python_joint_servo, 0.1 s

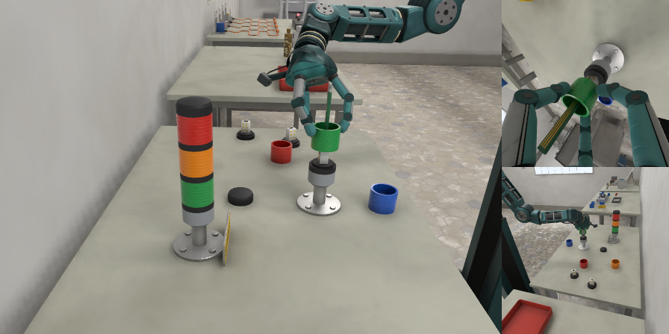R joints -24 19 74 57 -63 142, 424 331 157, -28 47 -84, -54 -80 -27, 50, tips 0 -35 153, 24 14 152, -32 18 153. Torso joints 812. Base. Camera 419 1092 424, 16 -89 -42, -98 -19 2
arm.servo_j([-0.419, 0.326, 1.289, 0.993, -1.096, 2.472])
arm.gripper.move(0.050)
arm.move_thumb(0.000, -0.035, 0.153)
arm.move_index(0.024, 0.014, 0.152)
arm.move_middle(-0.032, 0.018, 0.153)
torso.move(0.812)
base.move(0.000, 0.000, 0.000)

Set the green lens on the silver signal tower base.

arm.servo_j([-0.420, 0.335, 1.180, 1.039, -1.039, 2.373])
arm.gripper.move(0.035)
arm.move_thumb(0.000, -0.026, 0.151)
arm.move_index(0.024, 0.014, 0.153)
arm.move_middle(-0.019, 0.011, 0.149)
